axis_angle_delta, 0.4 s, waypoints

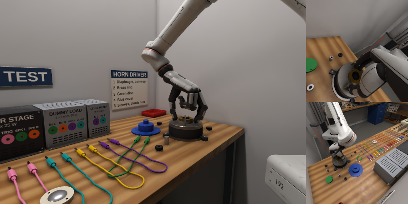R 314 -433 879, -1 1 -100, -95 30 1, 66, tips 21 22 177, 34 110 178, 9 110 178, -14 57 94, -31 56 84. Base. Camera 422 260 1038, 4 -99 -14, -100 -4 0

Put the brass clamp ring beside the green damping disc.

position: 0.0 0.0 0.0; rotation: -0.05 -0.98 0.17 0.1; gripper: 5.1; thumb: 0.0 0.9 0.0; index: 0.0 -0.6 0.0; middle: 0.0 -0.6 0.0; ring: 0.0 0.0 0.0; little: 0.1 0.0 0.0
base: 0.0 0.0 0.0
